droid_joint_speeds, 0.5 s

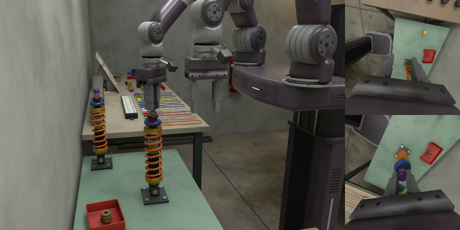R joints -25 29 33 71 0 48 70, 472 7 1027, 0 0 -100, 70 71 0, 23. L joints 10 5 28 110 -1 37 -101, 376 246 1076, 0 1 -100, 100 -3 0, 46. Torso joints 800. Base. Camera 616 970 1274, -21 -94 -28, -98 21 0

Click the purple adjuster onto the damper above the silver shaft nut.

[0.00, 0.00, 0.00, 0.00, 0.00, -0.01, 0.00, 1.00, 0.00, 0.00, 0.00, 0.00, 0.00, 0.00, 0.00, 0.51, -0.001, 0.000, 0.000, 0.000]
